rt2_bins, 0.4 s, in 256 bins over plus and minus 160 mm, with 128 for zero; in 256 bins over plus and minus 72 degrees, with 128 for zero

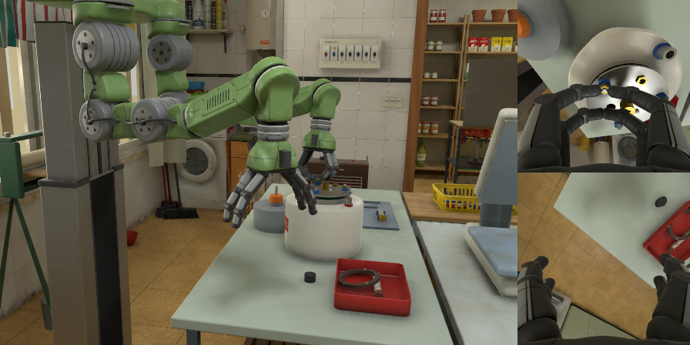R 506 -376 229, 0 1 -100, 76 66 0, 126, tips 19 -85 140, 18 85 140, -18 85 140, -18 -85 140. L 554 97 188, -6 -18 -98, 96 -29 0, 8, tips 18 12 130, 18 -11 131, -18 -6 130, -18 6 130. Base. Camera 646 -1235 503, -19 96 -21, 98 19 1

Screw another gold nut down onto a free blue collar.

0 128 128 128 128 128 128 0 128 128 128 128 128 128 128 128 128 128 128 128 120 136 128 128 128 45 255 128 128 128 128 128 128 128 128 128 128 128 128 128 128 128
